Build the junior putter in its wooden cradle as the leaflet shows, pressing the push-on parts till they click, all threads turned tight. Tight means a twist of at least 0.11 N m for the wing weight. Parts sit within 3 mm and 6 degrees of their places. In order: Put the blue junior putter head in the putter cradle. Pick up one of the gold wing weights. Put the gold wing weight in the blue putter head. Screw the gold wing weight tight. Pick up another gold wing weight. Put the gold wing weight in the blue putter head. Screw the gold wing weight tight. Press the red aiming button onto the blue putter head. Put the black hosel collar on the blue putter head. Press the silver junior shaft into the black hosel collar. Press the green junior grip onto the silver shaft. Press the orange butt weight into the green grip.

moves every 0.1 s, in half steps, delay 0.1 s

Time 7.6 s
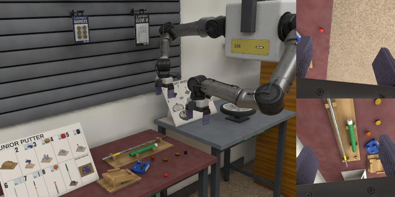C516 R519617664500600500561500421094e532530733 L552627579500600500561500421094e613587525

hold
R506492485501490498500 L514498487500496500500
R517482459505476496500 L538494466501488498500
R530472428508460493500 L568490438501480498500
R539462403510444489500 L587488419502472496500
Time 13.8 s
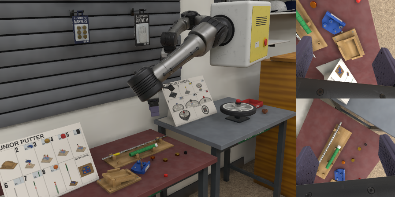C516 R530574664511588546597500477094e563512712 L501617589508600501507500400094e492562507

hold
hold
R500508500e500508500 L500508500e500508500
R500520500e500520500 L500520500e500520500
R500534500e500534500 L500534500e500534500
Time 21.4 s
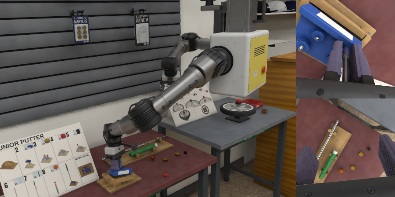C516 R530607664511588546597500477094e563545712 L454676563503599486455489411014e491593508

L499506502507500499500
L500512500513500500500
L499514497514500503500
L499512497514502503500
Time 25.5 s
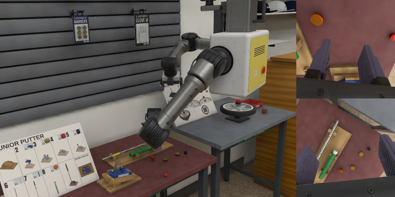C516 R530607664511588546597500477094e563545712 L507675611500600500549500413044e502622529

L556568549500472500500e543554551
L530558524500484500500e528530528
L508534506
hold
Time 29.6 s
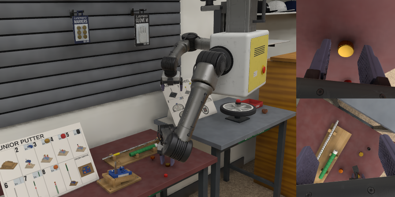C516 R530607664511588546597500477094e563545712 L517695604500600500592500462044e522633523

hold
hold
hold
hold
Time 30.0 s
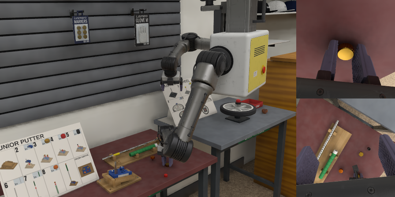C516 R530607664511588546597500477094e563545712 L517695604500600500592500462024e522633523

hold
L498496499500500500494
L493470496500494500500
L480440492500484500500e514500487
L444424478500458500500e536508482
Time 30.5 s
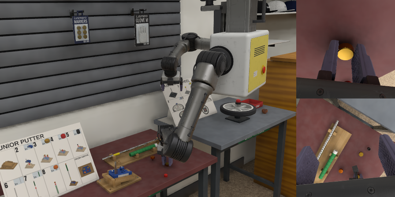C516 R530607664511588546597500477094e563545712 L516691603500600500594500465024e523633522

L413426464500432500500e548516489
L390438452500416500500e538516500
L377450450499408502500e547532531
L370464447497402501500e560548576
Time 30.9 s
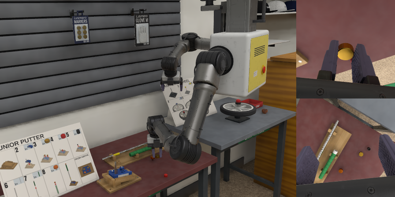C516 R530607664511588546597500477094e563545712 L496676595500600501599500514024e532637522

L373478446498400499500e557552617
L373492446499400502500e532540644
L377506446497404501500e502524654
L407524459497424501500e488508629
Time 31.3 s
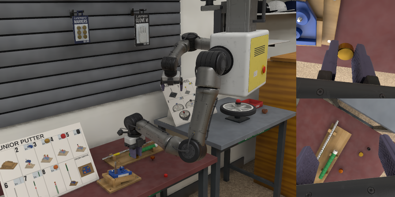C516 R530607664511588546597500477094e563545712 L469672584500600501565499576024e539645550

L441536474497452501500e487498590
L474528489497476501500e494496546
Le498498517
hold
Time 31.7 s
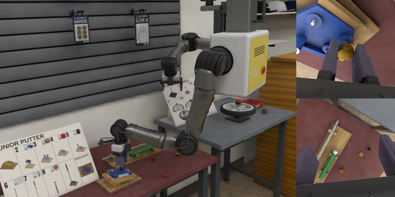C516 R530607664511588546597500477094e563545712 L459678579500600500538500592024e537645562

L498500499
hold
L500500500
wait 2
L498504499
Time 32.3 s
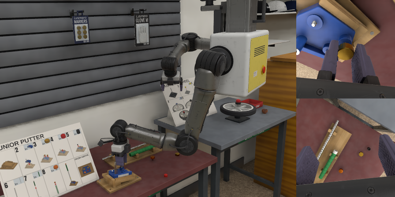C516 R530607664511588546597500477094e563545712 L458678579500600500538500592024e537645562

L498508499e502500514
L497508501e504500522
L499508502e504500522
L498508499e504498518
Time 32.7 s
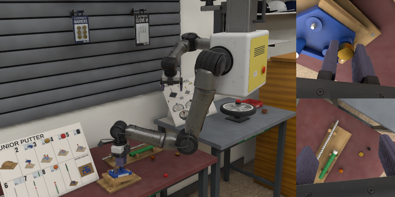C516 R530607664511588546597500477094e563545712 L458680579500600500538500592024e538645565

L500508500e503498515
Le502500510
hold
hold
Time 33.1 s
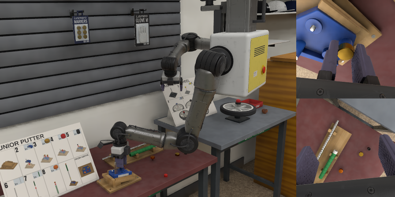C516 R530607664511588546597500477094e563545712 L458680578500600500538500592024e538645567

hold
L500502500500550500500
L500502500500600500500
L500502500500620500500e482498417
L500502500500622500500
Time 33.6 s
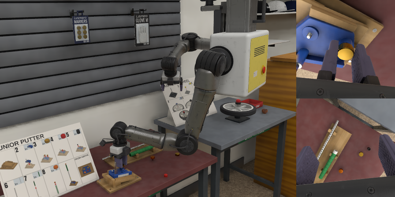C516 R530607664511588546597500477094e563545712 L458680579500600500575500566024e536645557

L500502500500624500500
L500502500500624500500e470482417
L501502498500624500500
L501502498500624500500
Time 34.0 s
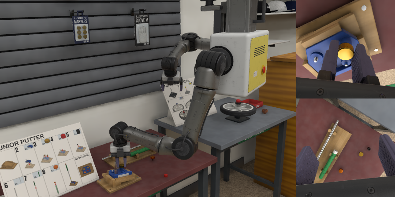C516 R530607664511588546597500477094e563545712 L458680579500600500598500483024e530642540

L501502498500622500500
L501502498500624500500
L501502498500624500500
L498502499500624500500
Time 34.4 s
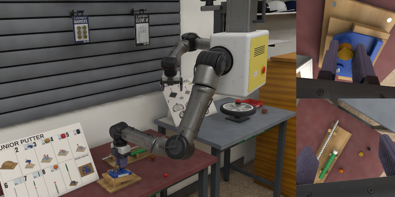C516 R530607664511588546597500477094e563545712 L458680579500600500548500412024e522635527

L498502499500624500500
L498502499500622500500
L498502499500624500500
L498502499500624500500
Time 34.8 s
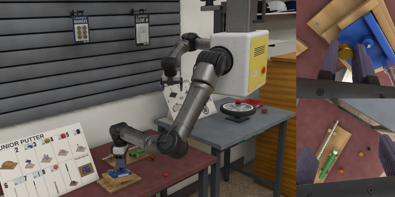C516 R530607664511588546597500477094e563545712 L458680578500600500462500408024e513626519

L498502499500624500500
L498502499500622500500
L497502501500622500500
L497502501500624500500
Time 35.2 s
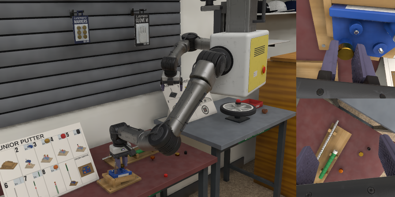C516 R530607664511588546597500477094e563545712 L458681578500600500408500462024e508619515

L499502502500624500500
L499502502500624500500
L499502502500624500500
L499502502500624500500
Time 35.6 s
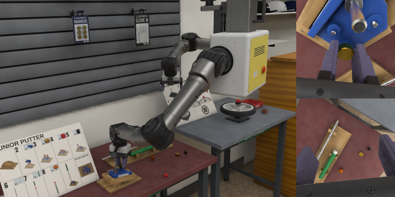C516 R530607664511588546597500477094e563545712 L458681578500600500419500558024e500611512

L499502502500622500500
L499502502500622500500
L500502500500622500500
L502502501500622500500
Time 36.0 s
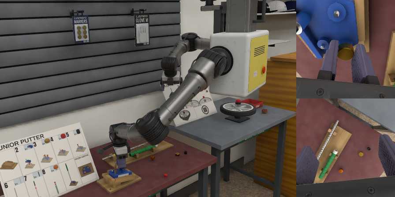C516 R530607664511588546597500477094e563545712 L458681578500600500495500600024e496605512

L502502501500622500500
L502502501500614500500
L500502500500572500500
L500502500500528500500
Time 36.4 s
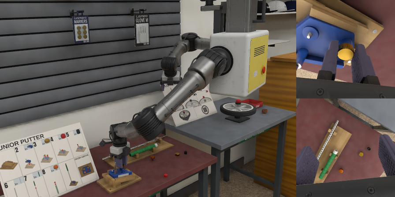C516 R530607664511588546597500477094e563545712 L458681579500600500570500571024e493602513

hold
hold
L501502498500498500510
L501502498500498500504
hold
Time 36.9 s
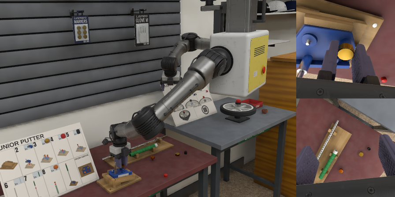C516 R530607664511588546597500477094e563545712 L458681579500600500574500567024e493602512

hold
L500502500500492500500
L499500502500450500500
L500498500500404500500
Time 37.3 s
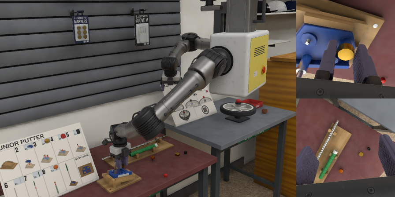C516 R530607664511588546597500477094e563545712 L458681579500600500563500577028e493602512

L501498498500382500500
L500498500500378500500
L500498500500378500500e521526499
L500500500499378502500
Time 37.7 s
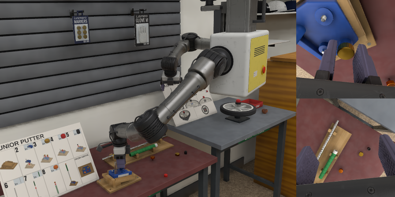C516 R530607664511588546597500477094e563545712 L458680578500600500481500598028e497606512

L502500501500378500500
L500500500500378500500
L500500500500378500500
L500500500500378500500
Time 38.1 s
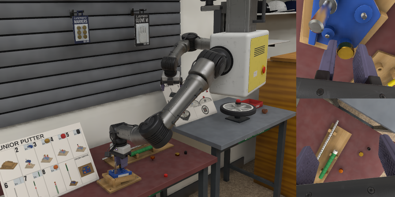C516 R530607664511588546597500477094e563545712 L458680578500600500411500546028e501612512

L500502500500378500500
L500502500498378499500
L500500500500380500500e532538516
L500500500500380500500
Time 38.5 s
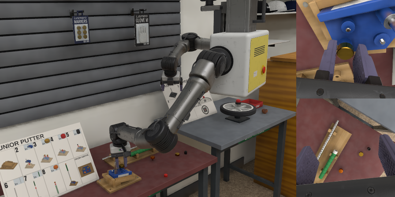C516 R530607664511588546597500477094e563545712 L458680578500600500408500460028e507619515

L500500500500378500500
L499500502500378500500
L502500501500378500500
L502500501500378500500
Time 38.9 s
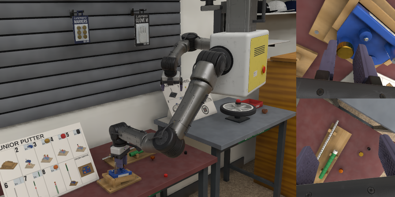C516 R530607664511588546597500477094e563545712 L458680578500600501474501403028e515627520

L500502500498378499500
L499500502498378499500
L499500502499378502500
L500500500499378502500
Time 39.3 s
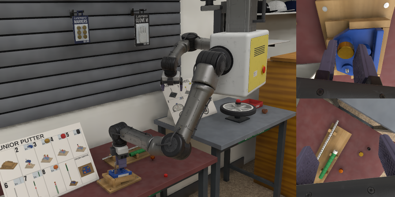C516 R530607664511588546597500477094e563545712 L458680579500600500559500420028e523636529

L501502498500380500500
L500500500500380500500
L499500502500378500500
L501500503499378502500
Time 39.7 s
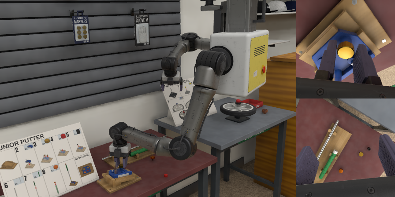C516 R530607664511588546597500477094e563545712 L458680578500600501600500496028e531642543

L499500502497378501500e527516575
L499500502498378499500
L497498501500380500500e522506592
L499498502499388502500e524498625
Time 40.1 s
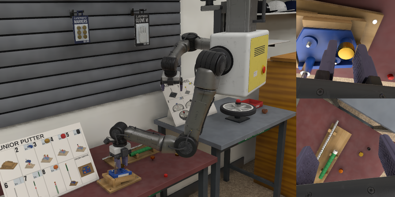C516 R530607664511588546597500477094e563545712 L458681578501600500565499576028e537645561

L501500503499428502500e517492599
L501500503498474499491
L497498496497496501500
hold
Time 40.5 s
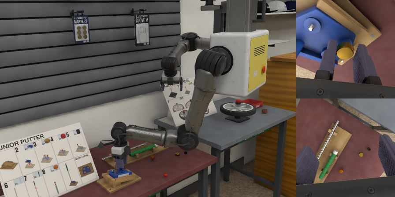C516 R530607664511588546597500477094e563545712 L458681578501600500538500593028e539644573

hold
hold
hold
L500500500500510500500
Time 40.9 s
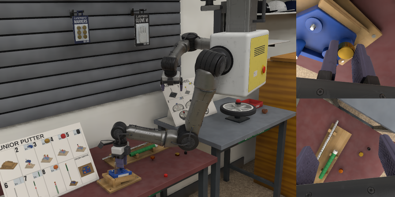C516 R530607664511588546597500477094e563545712 L458681578500600500538500593024e539644573

L498500499500550500494
L498500499500594500500
L498500499500618500500e486506418
L499500502500624500500
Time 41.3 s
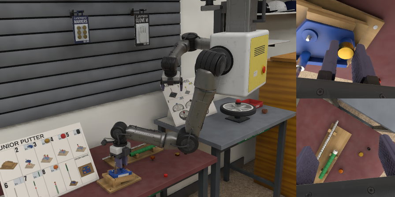C516 R530607664511588546597500477094e563545712 L458681578500600499575500566024e538645567

L499500502500624500500
L499500502501622498500e473488417
L499500502501622498500
L500500500500622500500
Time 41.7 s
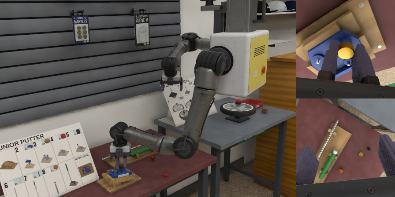C516 R530607664511588546597500477094e563545712 L458681578500600499596500472024e532643545

L500500500500622500500
L500500500501622498500
L500500500501622498500
L500500500500622500500
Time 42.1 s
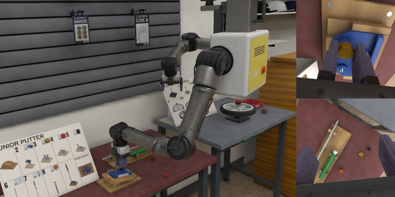C516 R530607664511588546597500477094e563545712 L458681578500600500538500407024e525637531

L500500500500622500500
L500500500500622500500
L500500500500622500500
L500500500500622500500
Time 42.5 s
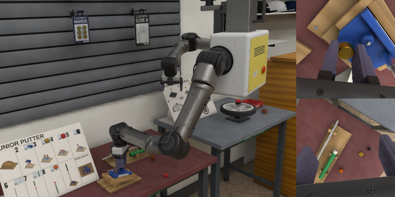C516 R530607664511588546597500477094e563545712 L458681578500600500461500408024e518631523

L500500500500622500500
L500500500500622500500
L500500500500622500500
L498500499500622500500
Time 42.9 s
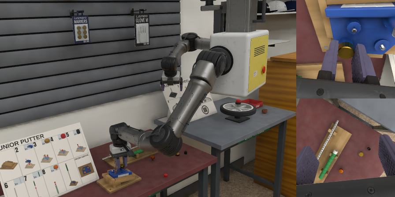C516 R530607664511588546597500477094e563545712 L458681578500600501401500484024e508620515

L498500499500622500500
L498500499499622502500
L498500499499622502500
L497500501500620500500
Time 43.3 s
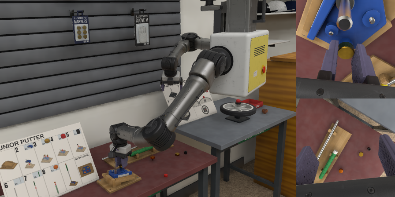C516 R530607664511588546597500477094e563545712 L458681578500600500426500567024e502612513

L497500501500622500500
L497500501500622500500
L497500501500622500500
L497500501502622501500
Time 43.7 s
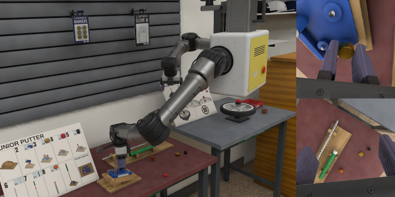C516 R530607664511588546597500477094e563545712 L458681578501600500506500600024e497607512

L497502501502622501500
L499502502500614500500
L499500502500574500500
hold
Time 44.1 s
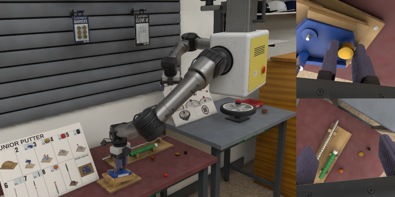C516 R530607664511588546597500477094e563545712 L458681578501600499572500569024e494603512

hold
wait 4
L498500504
hold
hold
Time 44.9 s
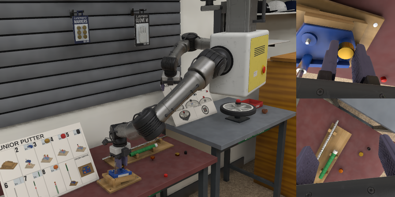C516 R530607664511588546597500477094e563545712 L458681578501600499574500568024e494603513

L499500502502500501510
L499500502502500501504
hold
hold
L499500502500492500500
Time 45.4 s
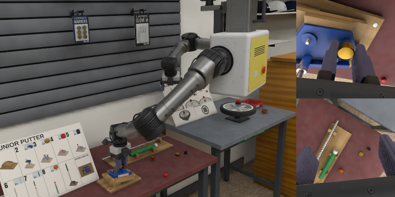C516 R530607664511588546597500477094e563545712 L458681579500600500574500568033e494603512

L500500500500452500500e511516501
L501500498500406500500
L503502499500382500500
L500500500500378500500
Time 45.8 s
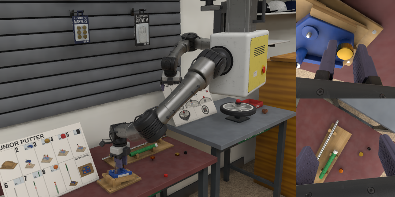C516 R530607664511588546597500477094e563545712 L458681579500600500546500589028e496605512

L500500500500378500500
L498500499498378499500
L500500500498378499500
L499500502500378500500
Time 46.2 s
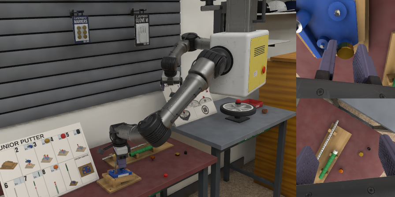C516 R530607664511588546597500477094e563545712 L458681579501600500450500586028e501611513

L502500501499378502500
L501502498500378500500e529536508
L500502500500378500500
L500500500500378500500
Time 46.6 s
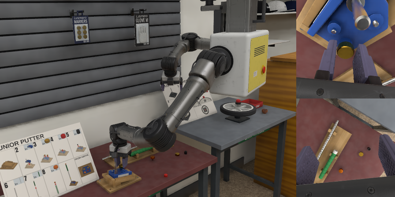C516 R530607664511588546597500477094e563545712 L458681578500600501401500515028e506618515

L499500502500378500500
L500500500500378500500
L500500500500378500500
L502500501498380499500e541542534
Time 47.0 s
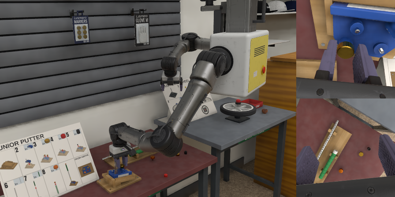C516 R530607664511588546597500477094e563545712 L458681579500600501427500432028e513626519

L500502500498380499500
L500502500500378500500
L500500500499378502500
L500500500499378502500
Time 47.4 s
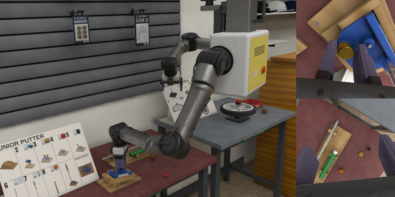C516 R530607664511588546597500477094e563545712 L458681578500600501507501400028e522635528

L501500503500378500500
L501500503500378500500
L500500500500378500500
L500500500500380500500
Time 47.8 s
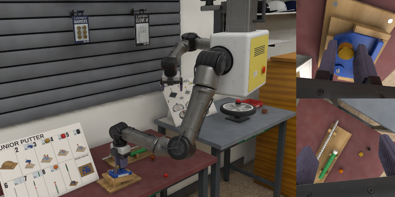C516 R530607664511588546597500477094e563545712 L458681579500600500583500444028e531642541

L499500502498380499500
L499500502497378501500e523514577
L499498502499378502500
L497498501499378502500
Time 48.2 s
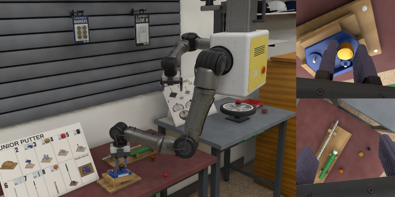C516 R530607664511588546597500477094e563545712 L458681578500600500596500530028e537645558

L499500502500380500500
L496498503500386500500e512488607
L499498502497428501500e506486584
L501500503497474501491
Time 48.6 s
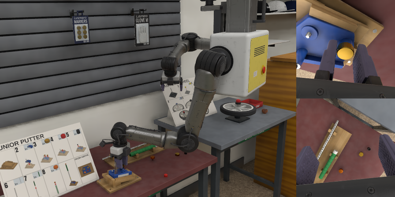C516 R530607664511588546597500477094e563545712 L458681578501600501542499591028e539643577

hold
hold
L497498501
hold
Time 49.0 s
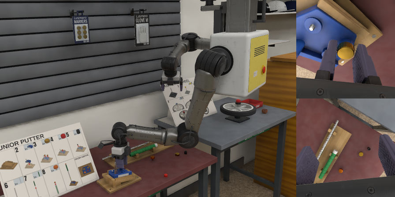C516 R530607664511588546597500477094e563545712 L458681578500600499538500592024e540643578

hold
L496498503502508501494
L496498503502550501500
L496498503500596500500
